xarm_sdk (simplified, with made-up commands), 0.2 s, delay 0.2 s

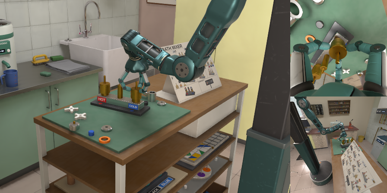R 505 -9 104, -1 0 -100, -42 91 0, 47, tips 0 -34 141, 26 15 136, -27 15 136. Base. Camera -417 900 568, 65 -68 -35, -71 -70 4
arm.set_servo_cartesian([505.2, -8.9, 103.6, 179.8, -0.3, -155.2])
arm.set_gripper_position(269)
arm.move_thumb(0.0, -34.0, 140.9)
arm.move_index(26.3, 15.2, 135.9)
arm.move_middle(-26.6, 15.4, 136.2)
base.move(0.0, 0.0, 0.0)

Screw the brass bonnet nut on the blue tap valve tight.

arm.set_servo_cartesian([504.8, -9.0, 103.4, 180.1, 0.0, -105.8])
arm.set_gripper_position(264)
arm.move_thumb(0.0, -32.0, 138.9)
arm.move_index(25.8, 15.3, 136.4)
arm.move_middle(-26.3, 15.6, 135.7)
